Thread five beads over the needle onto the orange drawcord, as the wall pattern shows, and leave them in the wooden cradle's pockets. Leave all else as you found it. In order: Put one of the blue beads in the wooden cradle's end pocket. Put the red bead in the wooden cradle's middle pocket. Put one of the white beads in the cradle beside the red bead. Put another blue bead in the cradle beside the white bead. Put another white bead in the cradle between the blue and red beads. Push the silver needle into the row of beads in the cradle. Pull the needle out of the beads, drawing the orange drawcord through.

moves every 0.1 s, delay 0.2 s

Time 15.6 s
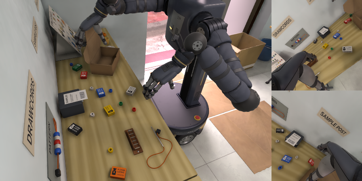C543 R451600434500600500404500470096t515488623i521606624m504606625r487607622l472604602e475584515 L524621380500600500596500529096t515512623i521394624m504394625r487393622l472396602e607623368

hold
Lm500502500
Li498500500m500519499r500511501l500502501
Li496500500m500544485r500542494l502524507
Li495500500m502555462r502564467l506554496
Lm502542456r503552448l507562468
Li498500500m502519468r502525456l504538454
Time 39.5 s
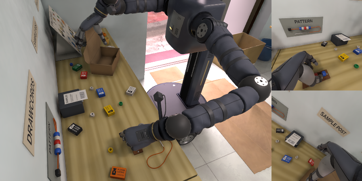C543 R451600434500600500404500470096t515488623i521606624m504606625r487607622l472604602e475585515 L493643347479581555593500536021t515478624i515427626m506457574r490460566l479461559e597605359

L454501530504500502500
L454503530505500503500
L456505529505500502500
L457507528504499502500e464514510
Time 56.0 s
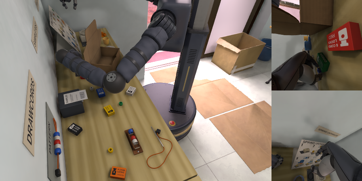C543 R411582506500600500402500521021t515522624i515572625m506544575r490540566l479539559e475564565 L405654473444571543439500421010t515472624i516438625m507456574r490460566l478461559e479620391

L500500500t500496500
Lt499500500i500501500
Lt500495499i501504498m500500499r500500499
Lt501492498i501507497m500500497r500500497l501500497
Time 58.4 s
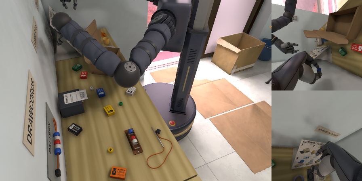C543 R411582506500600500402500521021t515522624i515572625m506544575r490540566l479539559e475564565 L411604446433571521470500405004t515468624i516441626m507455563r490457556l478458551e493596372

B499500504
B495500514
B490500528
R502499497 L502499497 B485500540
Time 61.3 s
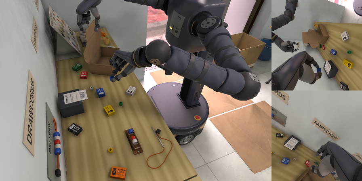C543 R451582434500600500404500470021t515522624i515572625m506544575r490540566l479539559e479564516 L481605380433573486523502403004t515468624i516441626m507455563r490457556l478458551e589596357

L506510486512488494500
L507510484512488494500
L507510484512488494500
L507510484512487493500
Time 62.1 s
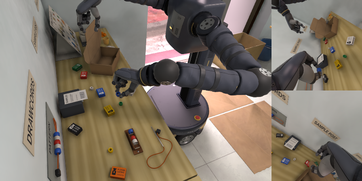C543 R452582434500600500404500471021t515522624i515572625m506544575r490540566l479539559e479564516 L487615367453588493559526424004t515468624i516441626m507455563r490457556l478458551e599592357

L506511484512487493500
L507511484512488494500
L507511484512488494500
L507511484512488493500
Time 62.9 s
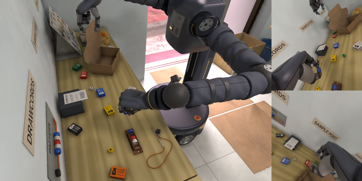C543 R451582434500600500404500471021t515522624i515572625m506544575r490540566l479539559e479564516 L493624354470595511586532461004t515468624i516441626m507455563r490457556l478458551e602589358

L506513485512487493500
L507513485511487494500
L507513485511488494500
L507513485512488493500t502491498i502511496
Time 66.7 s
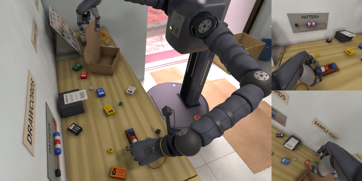C543 R452582434500600500404500471021t515522624i515572625m506544575r490540566l479539559e479564516 L502650335480582554593500536021t515478625i515429625m507456566r490459559l478459554e600595358

L499497501m500500502r500500502
L499494501499500500500m500499502r500500502l501501504
L497488504498501500500r500500502l500500502
L494484510496502500500
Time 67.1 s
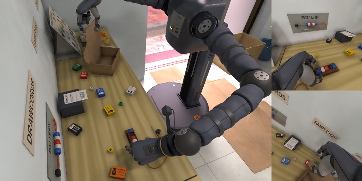C543 R452582434500600500404500471021t515522624i515572625m506544575r490540566l479539559e479564516 L502648335479582553593500536021t515479625i515428625m506457572r490459564l479461558e600595358

L487486521492504500500m500500501r500501501
L480491530489505501500
L477494535486507501500
L477496536485508501500
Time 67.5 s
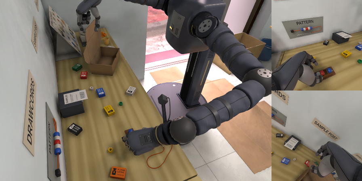C543 R452582434500600500404500471021t515522624i515572625m506544575r490540566l479539559e479564516 L496643343482587545595504530021t515479625i515428625m506457574r490460566l478461559e601593358

L476497536484508501500
L476498536483508501500
L477499537483508501500e483507498
L477500536484508501500e480510499
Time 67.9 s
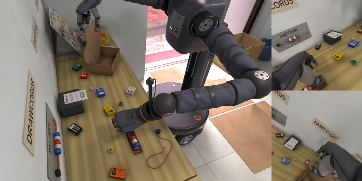C543 R452582434500600500404500471021t515522624i515572625m506544575r490540566l479539559e479564516 L488642356484595528598511519021t515479625i515428625m506457574r490460566l478461559e598595358

L477499536484508501500e477514500
L478501536483508501500e474515501
L477500536483508501500e470515502
L477501536483508501500
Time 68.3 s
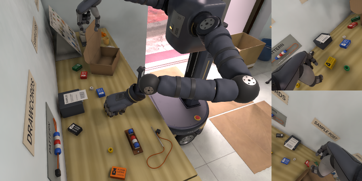C543 R452582434500600500404500471021t515522624i515572625m506544575r490540566l479539559e479564516 L477643373485599503599515501021t515479625i515428625m506457574r490460566l478461559e587601358

L477501536483508501500
L477501536483508501500
L478502536483508501500
L478502536483508501500
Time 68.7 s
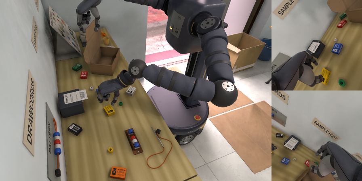C543 R452582434500600500404500471021t515522624i515572625m506544575r490540566l479539559e479564516 L468643386483597483598515488021t515479625i515428625m506457574r490460566l478461559e576606359

L478503536484508501500
L478503536484508501500
L478504536483508501500
L478505535483508501500
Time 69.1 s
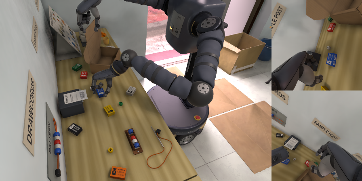C543 R452582434500600500404500471021t515522624i515572625m506544575r490540566l479539559e479564516 L459644401478590462595512473021t515479625i515428625m506457574r490460566l478461559e559613365

L479506534484508501500e465504522
L480507532485508501500e468502522
L484508526488506501500
L489508519491504500500
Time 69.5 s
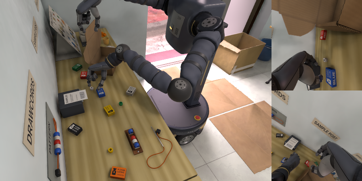C543 R451582434500600500404500471021t515522624i515572625m506544575r490540566l479539559e479564516 L449646415471578445591505459021t515479625i515428625m506457574r490460566l478461559e543616374

L495506510495503500500
L498504503498502500500
hold
hold
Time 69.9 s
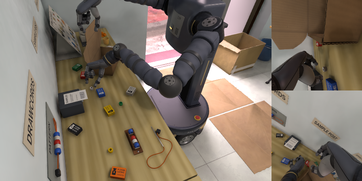C543 R451582434500600500404500471021t515522624i515572625m506544575r490540566l479539559e479564516 L445648422467571438589500454021t515479625i515428625m506457574r490460566l478461559e535617381

hold
L501505501t500495500i500503500
L502509501t500494500i500504500
L501512500
L500511500t500495500i500504500
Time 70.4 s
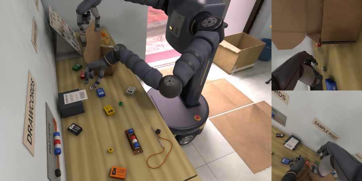C543 R452582434500600500404500471021t515522624i515572625m506544575r490540566l479539559e479564516 L445649422467571438588500453020t515478625i515428625m506457574r490460566l478461559e536618381

L500508500t500495500i500504500
L501505500t500495500i500504500
Lt500496500i500504500
Lt500495500i500504500
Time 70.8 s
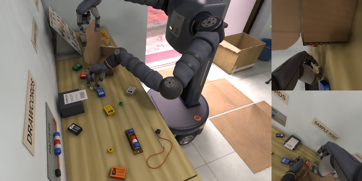C543 R451582434500600500404500471021t515522624i515572625m506544575r490540566l479539559e479564516 L445654422467571438588500453011t515471625i515433625m506457574r490460566l478461559e536620382

Lt500495500i500504500
Lt500495500i500504500
Lt500498499i500502499
Lt501494498i501506498m500500499r500500499l501500499
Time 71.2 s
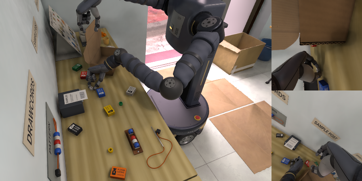C543 R452582434500600500404500471021t515522624i515572625m506544575r490540566l479539559e479564516 L445655422467571438588500453004t515466625i515437625m506457574r490460566l478461559e537621381

Lt501490496i501509497m500500497r500500497l501499497
L500498500
L500495500i501509498m500500497r500500497
L500487500501499500500m500500497r500500497l501500498
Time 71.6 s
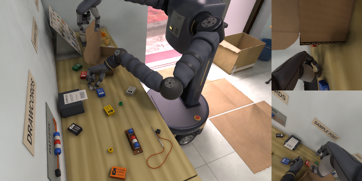C543 R451582434500600500404500471021t515522624i515572625m506544575r490540566l479539559e479564516 L445654422467571438588500453002t515465624i516438625m506456573r490460565l479461558e537620381

L499479499502498500500i502510497m500500497l501500498
L498469494505497500500t501491497m500500497r500500497l500500498
L498461487509496500500t501490497m500500497r500499497l500500498e500480490
L498460477513494499500i501509497m500500497l500500498
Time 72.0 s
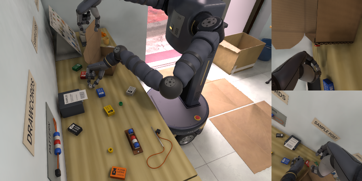C543 R451582434500600500404500471021t515522624i515572625m506544575r490540566l479539559e479564516 L445649421468572438589501455002t515464624i516438625m506456569r490460561l479460555e536619381

L499463468516492499500m500500497r500499497l500499498
L501469461517491499500
L504475457517492499500m500499497r500499498l500499499
L507481455517492499500
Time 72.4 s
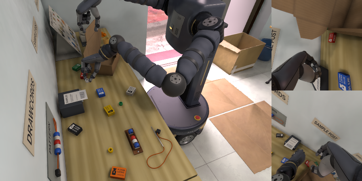C543 R451582434500600500404500471021t515522624i515572625m506544575r490540566l479539559e479564516 L444632411475584452593508465002t515465624i516439625m506456565r490459558l478460552e540610374

L511486453517492500500
L515491453517492500500r499499499l500499499
L519494454516491499500
L522497456516491499500e531493486
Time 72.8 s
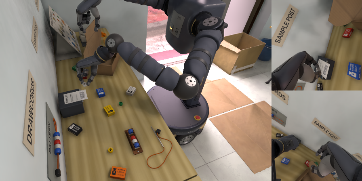C543 R451582434500600500404500471021t515522624i515572625m506544575r490540566l479539559e479564516 L447625394480593470596513477002t515465624i516439625m506455563r490458556l478459552e548607368

L524499457517492499500
L527502458517492499500
L530505460517492499500
L532508463517492499500
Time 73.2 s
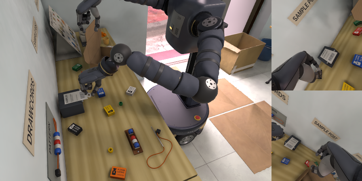C543 R451582434500600500404500471021t515522624i515572625m506544575r490540566l479539559e479564516 L456624376484598491599516494002t515465624i516439625m506455563r489458556l478458551e562605362

L534510466517492499500
L535512469517491499500
L537515471517492499500
L538518474517492499500
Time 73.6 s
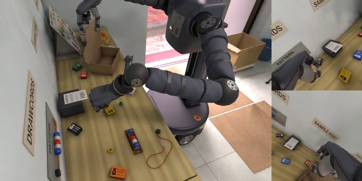C543 R452582434500600500404500470021t515522624i515572625m506544575r490540566l479539559e479564516 L470627360485598515599514509002t515465624i516439625m506455563r489458556l478458551e578604358

L538520478516492499500
L537523483516492499500
L534525487516492499500
L526525492513494499500
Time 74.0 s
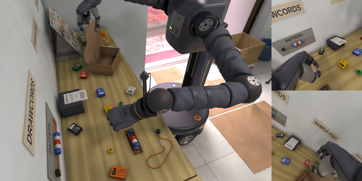C543 R452582434500600500404500470021t515522624i515572625m506544575r490540566l479539559e479564516 L486634349483592537597508525002t515465624i516439625m506455563r489458556l478458551e594599358

L516521496509496499500
L508514499506497499500
L503506500
L501502501501500500500
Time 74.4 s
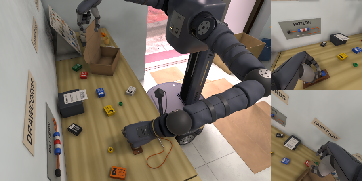C543 R452582434500600500404500471021t515522624i515572625m506544575r490540566l479539559e479564516 L497644346480583552594501535002t515465624i516439625m506455563r489458556l478458551e602593358

hold
Lt503490497r500499500
hold
hold
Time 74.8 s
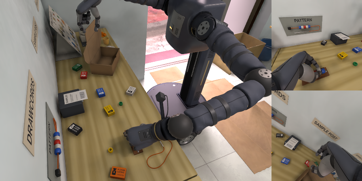C543 R452582434500600500404500471021t515522624i515572625m506544575r490540566l479539559e479564516 L498646346480582554593500536002t515465624i516439625m506455563r489458556l478458551e602593358

hold
L500502502
L500504503
L501505503
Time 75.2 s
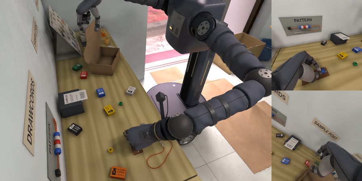C543 R452582434500600500404500471021t515522624i515572625m506544575r490540566l479539559e479564516 L498645346480582554593500536003t516465624i516439625m506455563r490457556l478458551e602593358

L501505501
L501504500t500490497
L500503500
L500502501
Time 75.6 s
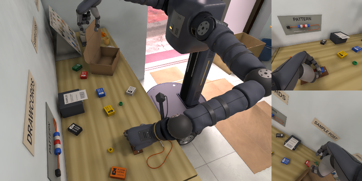C543 R452582434500600500404500471021t515522624i515572625m506544575r490540566l479539559e479564516 L498648347480582554593500536003t516465624i516439625m506455563r490457556l478458551e603594358

L499502502
hold
hold
hold
